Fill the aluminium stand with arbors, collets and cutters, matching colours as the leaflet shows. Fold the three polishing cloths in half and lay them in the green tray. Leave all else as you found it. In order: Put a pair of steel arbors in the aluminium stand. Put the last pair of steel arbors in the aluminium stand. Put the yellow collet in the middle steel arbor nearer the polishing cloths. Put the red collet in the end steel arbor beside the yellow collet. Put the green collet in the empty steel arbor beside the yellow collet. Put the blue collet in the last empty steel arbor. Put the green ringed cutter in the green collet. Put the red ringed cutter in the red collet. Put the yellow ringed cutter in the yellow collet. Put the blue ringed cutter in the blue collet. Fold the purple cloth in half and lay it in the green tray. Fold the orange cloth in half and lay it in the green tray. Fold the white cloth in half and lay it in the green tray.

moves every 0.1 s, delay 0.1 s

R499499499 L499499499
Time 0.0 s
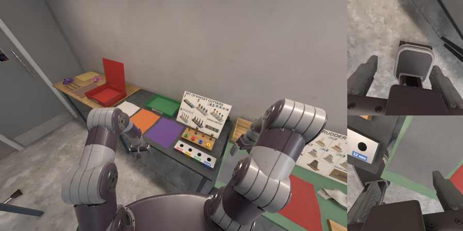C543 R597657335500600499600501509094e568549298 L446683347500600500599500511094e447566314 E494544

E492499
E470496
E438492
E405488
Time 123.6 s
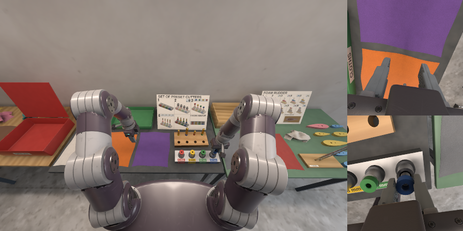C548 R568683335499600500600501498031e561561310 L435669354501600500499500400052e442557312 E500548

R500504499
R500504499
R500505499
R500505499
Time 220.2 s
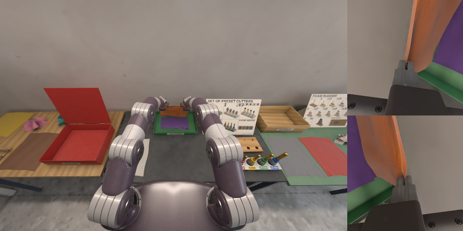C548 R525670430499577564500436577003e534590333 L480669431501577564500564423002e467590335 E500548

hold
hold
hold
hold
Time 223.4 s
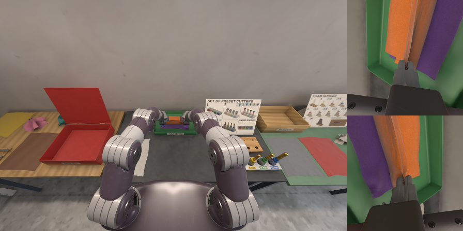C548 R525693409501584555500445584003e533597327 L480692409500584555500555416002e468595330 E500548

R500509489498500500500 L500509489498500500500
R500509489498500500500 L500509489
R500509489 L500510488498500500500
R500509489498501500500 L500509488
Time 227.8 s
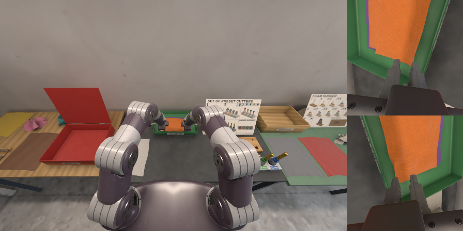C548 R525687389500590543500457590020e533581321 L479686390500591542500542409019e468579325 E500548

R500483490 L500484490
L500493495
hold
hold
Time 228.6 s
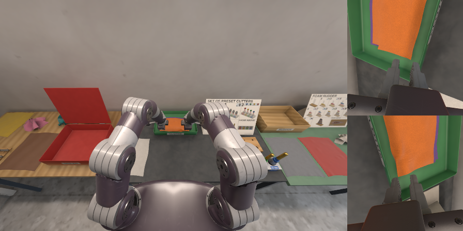C548 R524680385500591542500458591031e533574317 L479679386500591542500542409037e468572321 E500548

R467500479494500500500 L468500479494500500500
R463500476493500500500 L463501476493500500500
R462500474492500500500 L462501475492500500500
R462500473492499500500 L462501475492500501500
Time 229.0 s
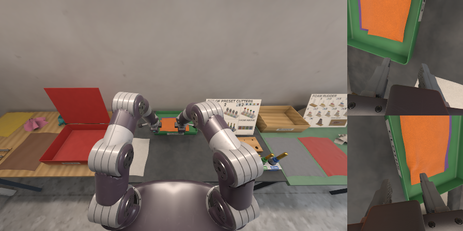C548 R511680377500594535500465594052e526572316 L466679378500594534500534406051e461566323 E500548

R463500474492499501500 L463501474493499501500
R463500474492500501500 L463500474493499500500
R462500474492500501500 L462499475492500500500
R462500474492500500500 L462500475492500500500
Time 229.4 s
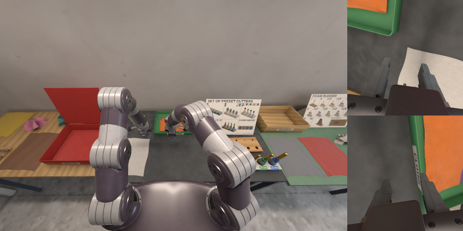C548 R495681367500597524500476597052e517571313 L450680367499597525500525403051e451562323 E500548

R462500475492500500500 L462500475492500500500
R462501475493500501500 L462501476493500500500
R462503476493499501500 L462503477494500500500
R462505478494499501500 L462505477494500501500
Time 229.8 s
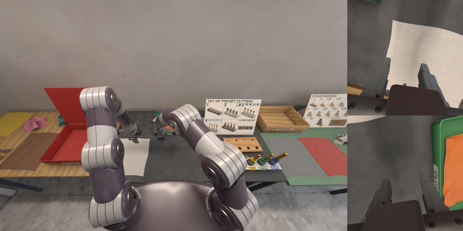C548 R479681357501599513500487599052e508573311 L434680358500599514500514401051e440560321 E500548

R462507479495500501500 L462507479495500501500
R462508480496500501500 L461509481496500501500
R461509481496500501500 L461510481496500500500
R462509481497500501500 L462509480496500501500
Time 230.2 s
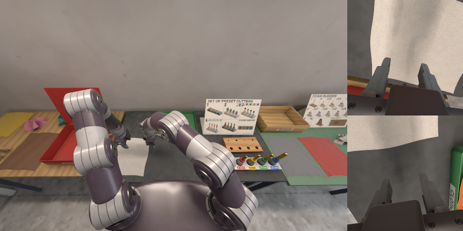C548 R463684348501600506500494600052e498579308 L418683349500600507500507400051e428563319 E500548

R462509481497500501500 L462509480496500501500
R466514483497500501500 L467514483497500501500
R474522487497500501500 L475522488498500501500
R485524493 L485524493498500501500
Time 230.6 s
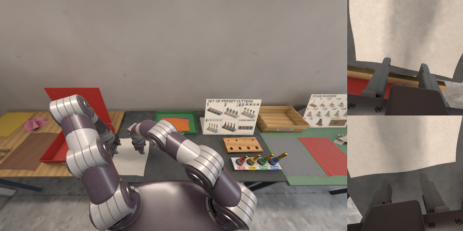C548 R447689341501600501500499600052e489589306 L402688342501600502500502400051e417568317 E500548

R495521497 L494521497
R500514499 L500513499
hold
R501500499 L501500498
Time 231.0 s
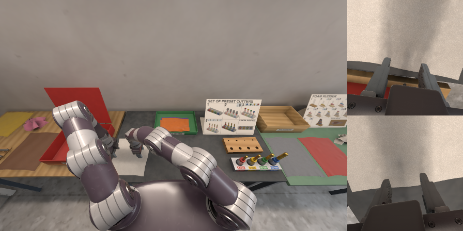C548 R443698339500600499500501600052e487597306 L398697340500600500500500400051e412575319 E500548

hold
hold
hold
hold
R502499500 L502499500
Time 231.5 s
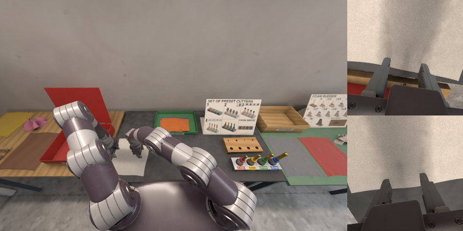C548 R443698339500600500500500600052e486597306 L398698340500600500500500400051e412576319 E500548

hold
hold
hold
R503513500 L501511499
R504524500 L502522499
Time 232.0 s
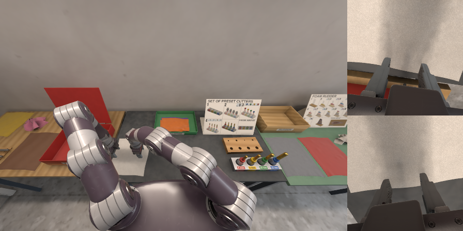C548 R443698339500600500500500600052e486597306 L398698340500600500500500400051e412576319 E500548

R503519499 L502518500
hold
hold
hold
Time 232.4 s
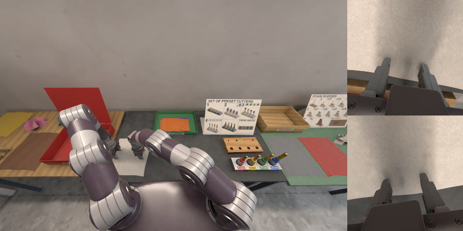C548 R444705339500600499500501600052e486603306 L399704340500600500500500400051e411581321 E500548

hold
R501500500
R501501500 L500501500
R501503499 L501503499
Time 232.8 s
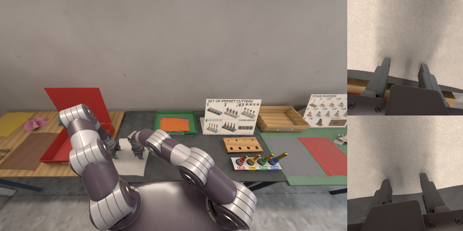C548 R444705340500600500500500600052e486603307 L398704341500600500500500400051e411581322 E500548

R501504499 L501503499
R501504499 L501503499
R501503499 L501504499
R501503499 L501504499
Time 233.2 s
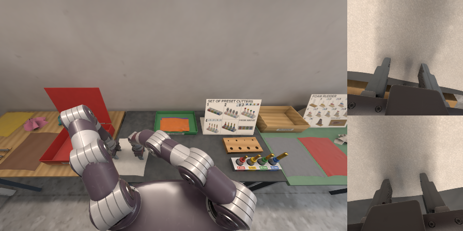C548 R444707340500600500500500600052e486605307 L398706341500600500500500400051e411583322 E500548

R501503499 L501503499
R501504499 L501503499
R501498499 L501499499
R501498499
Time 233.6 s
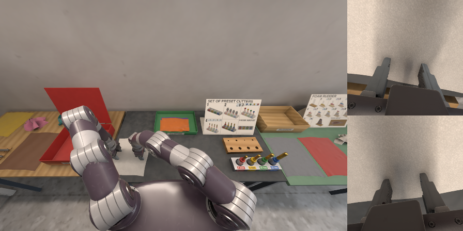C548 R444709340500600500500500600052e485606307 L398707341500600500500500400051e410584323 E500548

hold
hold
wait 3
R501500500 L501500499
R501502500
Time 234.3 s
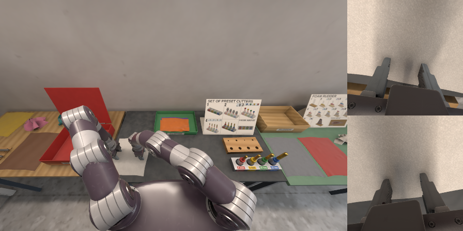C548 R444708340500600500500500600052e486606307 L398707341500600500500500400051e411584323 E500548

R501503499 L501501499
R501503499
hold
hold
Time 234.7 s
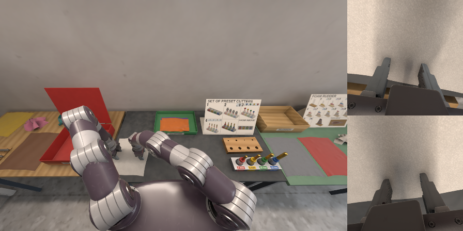C548 R443709340500600500500500600052e485606308 L398707341500600500500500400051e410584323 E500548

R501503499501500500492 L501501499500500500492
hold
R501502500500500500492 L501502500500500500492
L501502500
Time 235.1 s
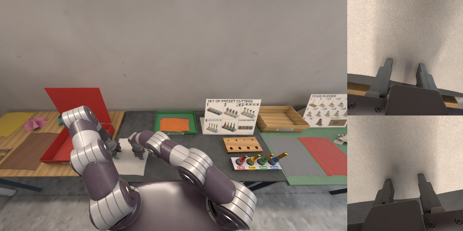C548 R443709340500600500500500600038e485606308 L398707341500600500500500400038e410584323 E500548

R501502500501500500492 L501501500500500500492
R501502500
R501502500500500501492 L501502499500500499492
hold
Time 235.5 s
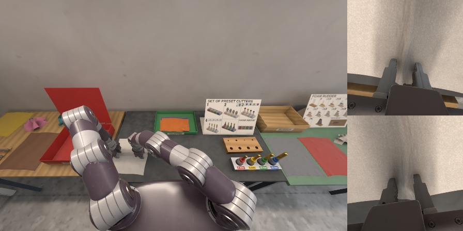C548 R443709340500600500500500600024e485606307 L398707341500600500500500400024e410584323 E500548

R501502500500500500492 L501501499500500500492
hold
R501502499501500500493 L501501499500500500493
L501502499
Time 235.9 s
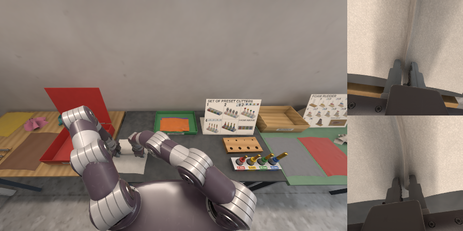C548 R443709340500600500500500600010e485607308 L398707341500600500500500400010e410584323 E500548

R502502499500500500496 L501502499500500500497
L501501499
R502502499500500500497 L501501499500500500497
hold
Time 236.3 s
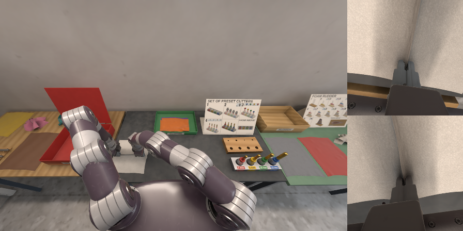C548 R443709340500600500500500600003e485606308 L398707341500600500500500400002e410584323 E500548

hold
hold
L501502499
R502503499
hold
L501501499
R502502499
hold
L501502499
hold
hold
R502503499 L501501499
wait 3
